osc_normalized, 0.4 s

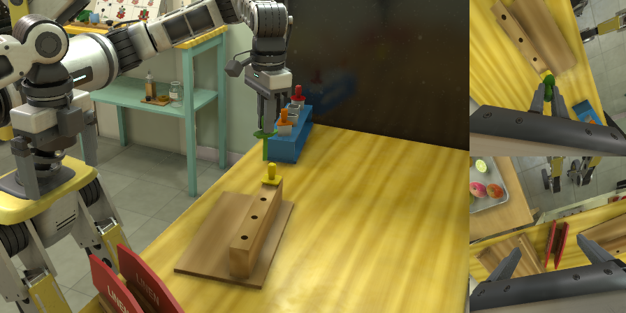R 321 -234 1110, 0 0 -100, 0 100 0, 110. L 472 162 1077, 0 -1 -100, -81 58 0, 14. Base. Camera 903 -721 1497, -44 78 -45, 87 50 0

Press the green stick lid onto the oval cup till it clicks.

[0.000, 0.000, 0.000, 0.000, 0.000, 0.000, -1.00, -0.162, 0.541, 0.042, 0.002, -0.007, -0.330, 0.86, 0.000, 0.000, 0.000]
